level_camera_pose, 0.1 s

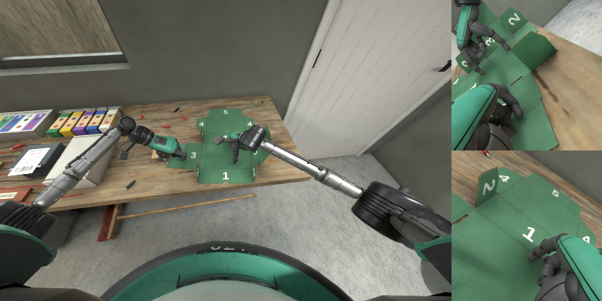R 29 518 395, -13 99 -3, -12 1 99, 56, tips 13 0 124, 15 98 124, 6 44 74, -10 40 66, -21 39 60. L -214 532 359, 10 100 0, -100 10 0, 35, tips 15 -11 109, 16 -79 109, 6 -44 74, -10 -40 66, -22 -39 60. Base. Head 1 50. Camera 534, 0 79 62, 100 0 0
R507630349487599497488501599056t500500500i500500500m500500500r500500500l500500500 L447633340510600500400510500035t500500500i500500500m500500500r500500500l500500500 B500500500 E500500

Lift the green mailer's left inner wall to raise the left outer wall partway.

R508635347487599496488503599041t504504501i500485502 L448632340525597499403525500033t501497501i499500500
